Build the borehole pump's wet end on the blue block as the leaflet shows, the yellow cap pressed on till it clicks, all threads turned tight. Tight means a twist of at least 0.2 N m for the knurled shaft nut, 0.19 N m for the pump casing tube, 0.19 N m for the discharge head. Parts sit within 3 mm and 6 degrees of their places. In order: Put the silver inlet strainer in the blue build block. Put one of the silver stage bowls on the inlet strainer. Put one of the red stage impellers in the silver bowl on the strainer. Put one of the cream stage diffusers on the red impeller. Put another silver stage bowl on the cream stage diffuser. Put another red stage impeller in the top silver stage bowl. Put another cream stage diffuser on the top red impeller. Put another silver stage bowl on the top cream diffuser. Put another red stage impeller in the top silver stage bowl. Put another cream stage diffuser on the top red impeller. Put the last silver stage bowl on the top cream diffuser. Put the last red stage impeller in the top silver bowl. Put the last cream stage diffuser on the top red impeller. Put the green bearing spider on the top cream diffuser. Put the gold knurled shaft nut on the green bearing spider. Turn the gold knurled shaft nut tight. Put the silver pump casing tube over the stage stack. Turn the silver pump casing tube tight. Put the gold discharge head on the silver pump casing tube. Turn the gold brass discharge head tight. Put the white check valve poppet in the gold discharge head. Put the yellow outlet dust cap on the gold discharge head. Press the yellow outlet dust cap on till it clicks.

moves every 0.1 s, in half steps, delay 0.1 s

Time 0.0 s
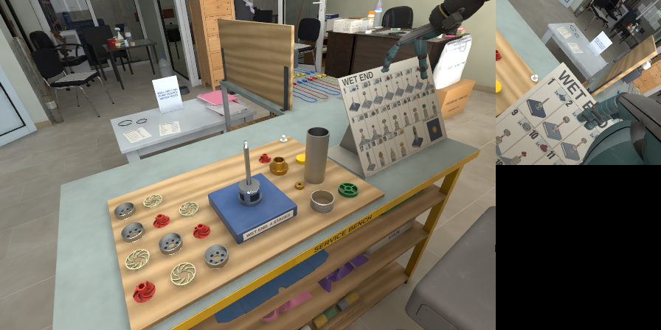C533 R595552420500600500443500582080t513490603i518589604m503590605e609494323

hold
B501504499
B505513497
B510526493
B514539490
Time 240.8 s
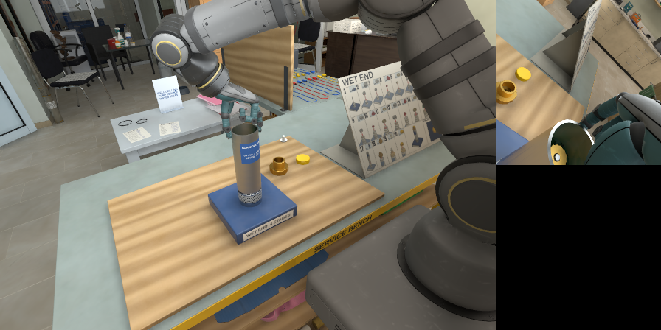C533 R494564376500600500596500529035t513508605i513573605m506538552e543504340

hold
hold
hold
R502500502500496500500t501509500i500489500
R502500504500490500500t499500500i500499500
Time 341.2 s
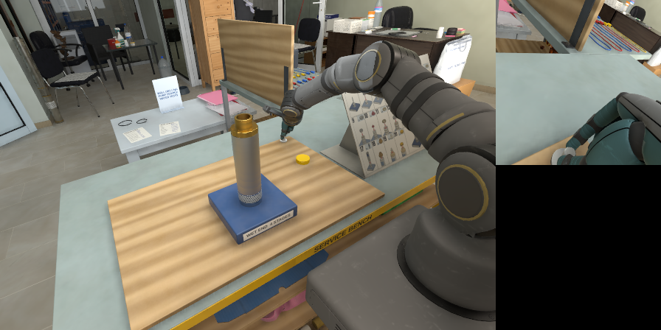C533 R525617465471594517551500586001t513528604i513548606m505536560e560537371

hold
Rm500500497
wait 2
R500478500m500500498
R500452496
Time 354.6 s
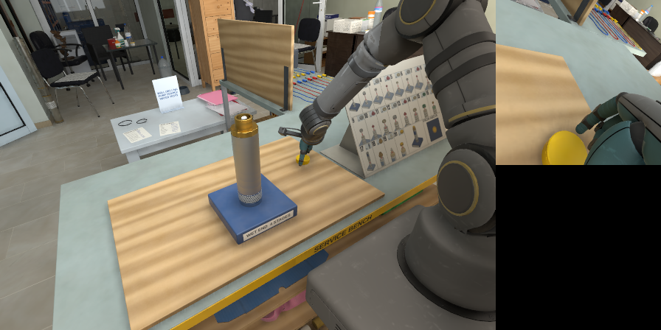C533 R537618429484598507539500592037t513505604i513574606m505536562e569513360

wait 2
Rt500503500i500498500
Rt500509500i500493500
Rt500512500i500489500
Rt500510500i500489500
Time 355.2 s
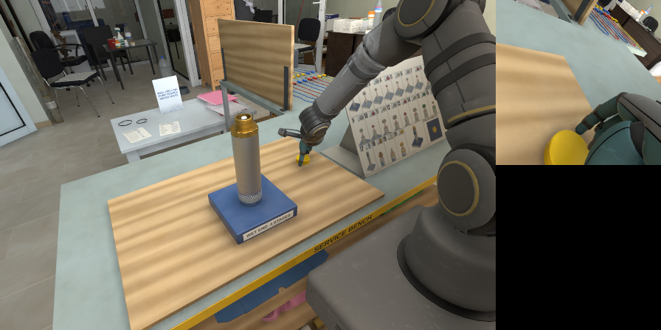C533 R537619429484598507539500592033t513508604i513572606m505536562e569514360

Rt500503500i500497500
Rt500506499i501494499m500500498
Rt500509499i501492499m500500497
Rt500511498i501490498
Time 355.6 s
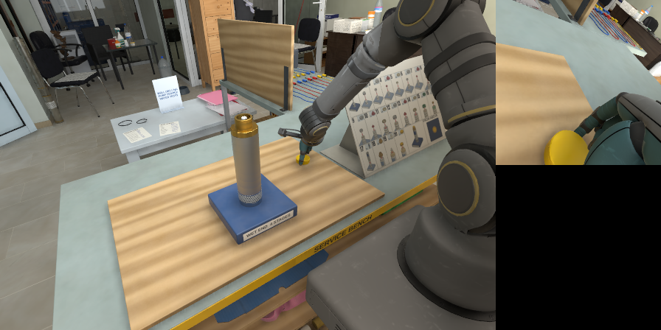C533 R537619429484598507539500592025t513513604i513566605m505536561e569514360

Rt501511499m500500497
Rm500500497
Ri501490499
Rm500500497
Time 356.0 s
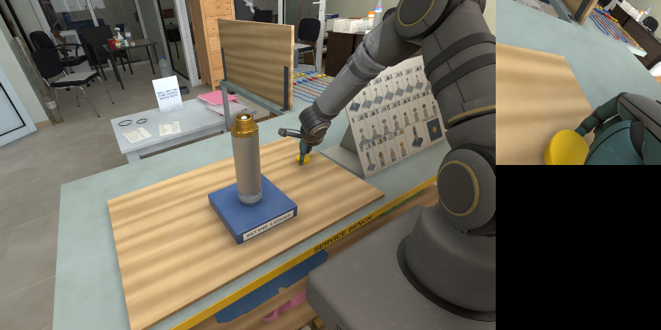C533 R537619429484598507539500592024t513514605i513565605m505536557e569514360

hold
R500488500
R500470500m500500498
R496442494
R489412486500498500500
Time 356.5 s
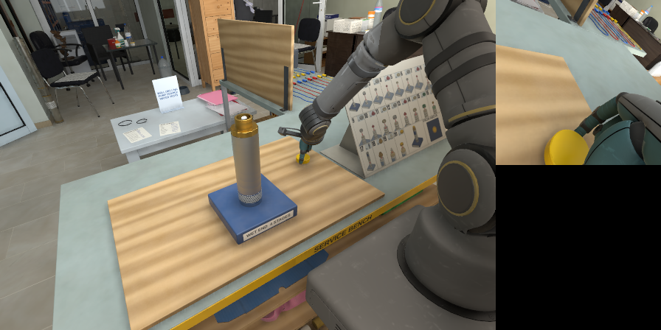C533 R537617429484598507539500592024t513514605i513566605m506536555e569513360

R479392475500496500500e509440438
R470382461500494500500m500501499e509436428
R464380453498492498500
R460380448498492498500
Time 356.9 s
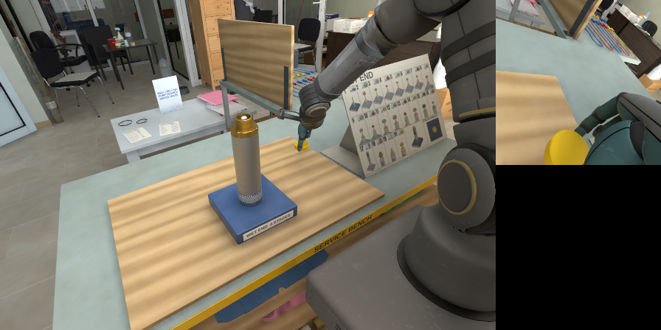C533 R534602426483598507538500593024t513514605i513566605m506537553e570504351

R458380448498492500500
R458382446500490500500
R458382446500490500500
R456382446500490500500
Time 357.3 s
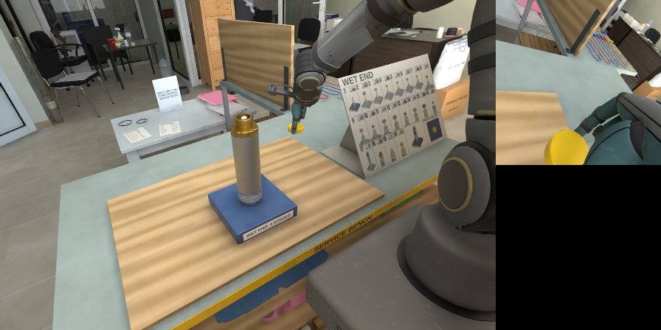C533 R528582418484598506534500594024t513514605i513566605m505537553e570495336

R452386442498492500500
R447394436498490500500
R441404426498490500500
R435418417498490500500
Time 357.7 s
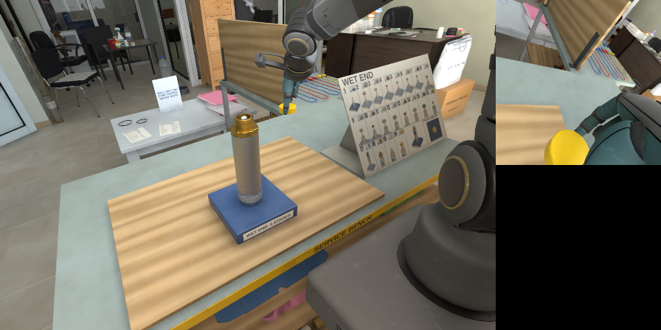C533 R520564408483598506529499596024t513514605i513566605m505537553e567490321

R426436409498490500500
R422454403498490500500
R420472399500490500500e486504445
R420486399500490500500e488504454
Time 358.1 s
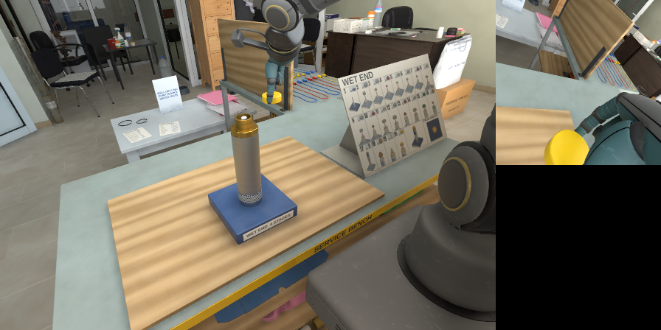C533 R509552394483599504523500597024t513514605i513566605m505537553e564489309

R428498409
R443502428498494500500
R462502453
R479502477
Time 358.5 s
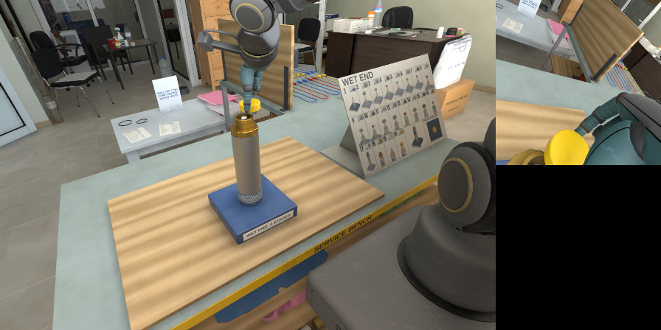C533 R497551379483599504519499598024t513514605i513566605m505537553e562490303

hold
R498500498
hold
hold
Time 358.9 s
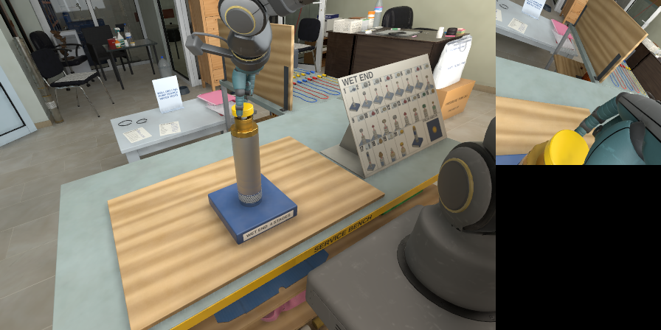C533 R494551376483599503518500598024t513514605i513566605m505537553e562490303

R502500502
R502502504
R502504504
R502506504
R502508502
R502510502
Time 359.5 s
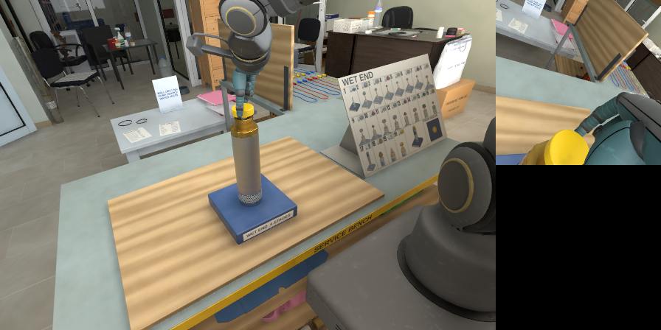C533 R494551376483599503518500598024t513514605i513566605m505537553e562490303

R500512502
R500512502
R500512502
R502512502
